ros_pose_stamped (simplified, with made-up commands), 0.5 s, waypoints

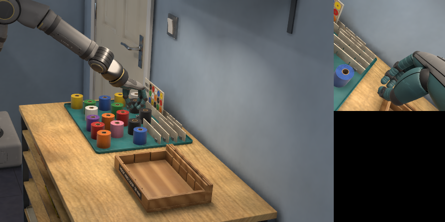R 543 -68 174, 11 11 -99, 99 0 11, 5, tips 13 31 103, 18 48 104, 3 50 104. Base. Camera -69 -1665 803, 39 85 -35, 92 -39 7
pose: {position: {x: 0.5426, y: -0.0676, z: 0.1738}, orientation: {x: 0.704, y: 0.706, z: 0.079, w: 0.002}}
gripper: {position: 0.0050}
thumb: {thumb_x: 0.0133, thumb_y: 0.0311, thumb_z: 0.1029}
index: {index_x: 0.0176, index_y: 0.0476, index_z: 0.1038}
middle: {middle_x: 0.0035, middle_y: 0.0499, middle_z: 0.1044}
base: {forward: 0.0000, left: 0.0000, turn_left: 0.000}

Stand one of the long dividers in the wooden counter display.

pose: {position: {x: 0.6820, y: 0.0863, z: 0.1100}, orientation: {x: 0.698, y: 0.705, z: 0.129, w: 0.003}}
gripper: {position: 0.0133}
thumb: {thumb_x: 0.0126, thumb_y: 0.0261, thumb_z: 0.1043}
index: {index_x: 0.0174, index_y: 0.0522, index_z: 0.1054}
middle: {middle_x: 0.0035, middle_y: 0.0522, middle_z: 0.1051}
base: {forward: 0.0001, left: -0.0001, turn_left: -0.001}
